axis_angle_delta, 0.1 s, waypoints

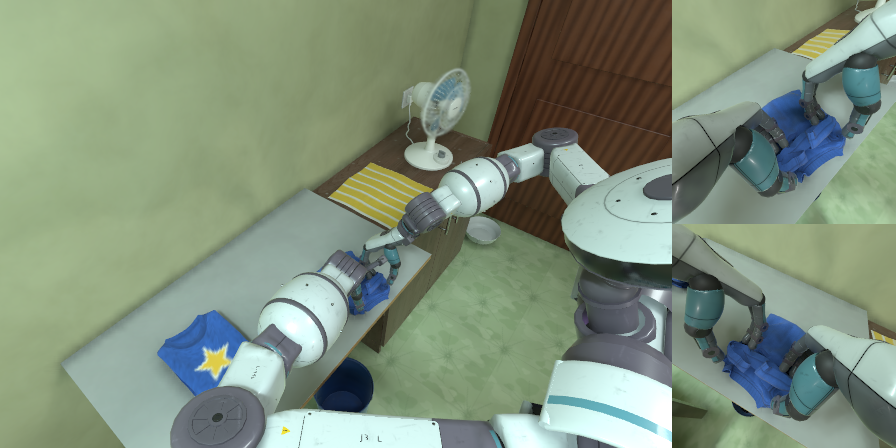R 573 -182 50, -18 24 -95, 98 1 -18, 45, tips 21 25 153, 30 91 155, 6 91 154. L 599 -68 52, -28 -13 -95, -87 46 19, 46, tips 22 -25 153, 30 -91 155, 6 -91 154. Camera 267 518 970, 40 -61 -69, -84 -54 0

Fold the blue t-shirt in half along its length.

right position: -1.3 0.2 0.1; gripper: 4.5; thumb: 0.0 -0.1 0.0; index: 0.0 0.0 0.0; middle: 0.0 0.1 0.1
left position: -1.2 0.3 0.1; rotation: 0.23 0.85 0.47 0.1; gripper: 4.7; thumb: 0.0 0.1 0.0; index: 0.0 0.0 0.0; middle: 0.0 0.0 -0.1
